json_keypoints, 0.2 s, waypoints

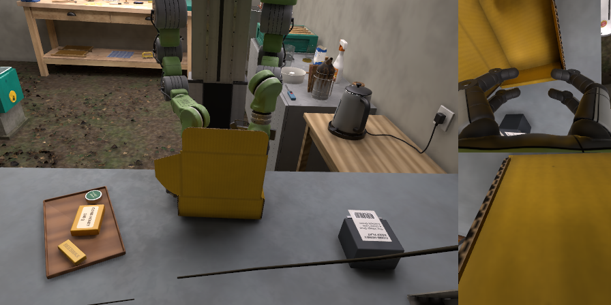R 585 -120 15, 56 -10 -82, 8 100 -7, 42, tips 18 -31 130, 18 27 130, -18 28 131, -18 -32 130. L 554 90 110, 20 -5 -98, -90 39 -20, 46, tips 18 31 131, 18 -31 131, -18 -31 131, -18 31 131. Base. Camera 1347 -79 674, -84 9 -54, 7 100 6
{"right": {"points": [518.3, -108.9, 114.0, 582.9, -151.5, 17.1, 587.6, -89.5, 13.0], "thumb": [18.4, -30.8, 130.2], "index": [18.4, 27.4, 129.8], "middle": [-18.4, 28.5, 130.6], "ring": [-18.4, -31.9, 130.5]}, "left": {"points": [529.9, 95.5, 227.9, 524.3, 102.6, 103.8, 583.4, 77.0, 117.1], "thumb": [18.4, 30.8, 130.8], "index": [18.4, -31.0, 130.8], "middle": [-18.4, -30.9, 130.8], "ring": [-18.4, 30.9, 130.6]}, "base": [0.0, 0.0, 0.000]}

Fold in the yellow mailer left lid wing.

{"right": {"points": [515.2, -110.5, 103.3, 580.0, -154.1, 6.5, 584.3, -88.8, 2.2], "thumb": [18.6, -31.0, 130.6], "index": [18.4, 30.0, 130.1], "middle": [-18.4, 31.0, 130.7], "ring": [-18.4, -30.9, 130.5]}, "left": {"points": [528.7, 97.9, 228.7, 522.2, 109.2, 105.0, 576.9, 74.3, 116.5], "thumb": [18.4, 30.6, 130.6], "index": [18.4, -30.8, 130.8], "middle": [-18.4, -31.5, 131.0], "ring": [-18.4, 31.2, 130.8]}, "base": [-0.1, 0.0, 0.000]}
